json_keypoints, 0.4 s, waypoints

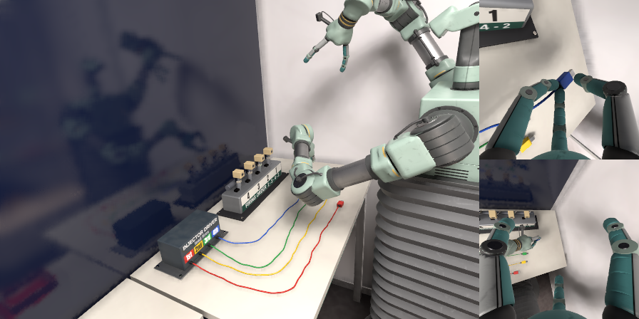R 471 -115 564, 65 -35 -68, -45 -89 3, 142, tips 0 -82 147, 71 41 147, -71 41 147. L 574 -130 123, 29 -64 -71, 28 -65 70, 21, tips 0 35 147, 9 -4 148, -9 -4 148. Base. Camera -29 975 630, 63 -69 -36, -76 -64 -11
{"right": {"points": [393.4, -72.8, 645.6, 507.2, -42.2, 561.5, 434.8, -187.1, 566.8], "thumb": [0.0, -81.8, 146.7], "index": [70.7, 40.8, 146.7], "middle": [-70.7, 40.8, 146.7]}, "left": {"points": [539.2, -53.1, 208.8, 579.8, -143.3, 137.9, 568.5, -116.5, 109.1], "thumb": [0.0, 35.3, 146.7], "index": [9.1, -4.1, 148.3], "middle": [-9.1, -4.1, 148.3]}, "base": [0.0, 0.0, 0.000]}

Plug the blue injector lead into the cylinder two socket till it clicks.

{"right": {"points": [393.6, -72.9, 645.5, 507.4, -42.2, 561.3, 434.9, -187.1, 566.7]}, "left": {"points": [511.8, -25.6, 246.4, 577.7, -93.2, 171.1, 565.0, -79.7, 152.5], "thumb": [0.0, 36.0, 147.1], "index": [0.5, -3.3, 144.5], "middle": [-0.5, -3.2, 144.5]}, "base": [0.0, -0.1, 0.000]}
